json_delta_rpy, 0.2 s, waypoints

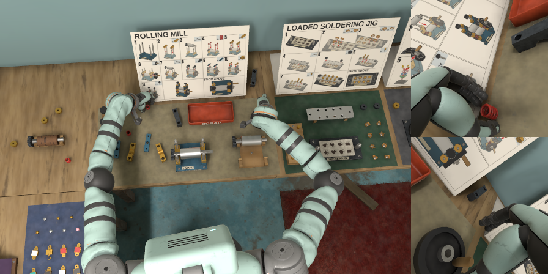R 620 -293 72, -2 -21 -98, 99 -11 0, 81, tips 13 -10 103, 18 88 105, 3 89 105. L 702 153 22, 0 0 -100, -75 66 0, 31, tips 12 -17 105, 20 -61 106, 5 -61 105. Base. Camera 99 -22 1364, 32 -3 -95, -8 -100 1

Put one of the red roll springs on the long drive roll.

{"right": {"position": {"x": -0.1, "y": 0.1, "z": 0.1}, "thumb": {"thumb_x": 0.1, "thumb_y": -0.5, "thumb_z": -0.2}, "index": {"index_x": 0.1, "index_y": 1.7, "index_z": -0.9}, "middle": {"middle_x": 0.0, "middle_y": 0.2, "middle_z": 0.0}}, "left": {"position": {"x": -0.2, "y": -0.3, "z": -1.0}, "rotation": {"roll": 0.1, "pitch": -0.1, "yaw": 0.0}, "grip": 0.38, "thumb": {"thumb_x": 0.1, "thumb_y": -1.9, "thumb_z": 0.0}, "index": {"index_x": 0.0, "index_y": 2.5, "index_z": 0.0}, "middle": {"middle_x": 0.0, "middle_y": 0.8, "middle_z": 0.5}}, "base": {"forward": -0.1, "left": 0.0, "turn_left": 0.0}}
